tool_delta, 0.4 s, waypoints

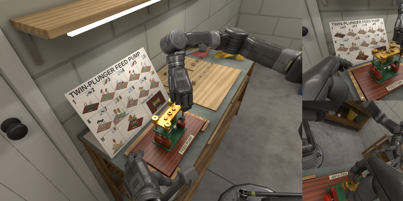R 85 442 479, 0 100 0, 15 0 -99, 28, tips 15 25 124, 24 68 125, 6 68 125, -10 40 67, -22 39 60. L -27 458 241, 29 79 54, 73 18 -66, 96, tips 15 12 123, 21 -106 124, 4 -106 125, -13 -107 122, -28 -104 102. Base. Camera 610, -5 65 75, 100 8 0

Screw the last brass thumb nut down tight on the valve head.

R500499500500501535490t500504500i500496500m500495500r500500500l500500500 L500500500 B500500500
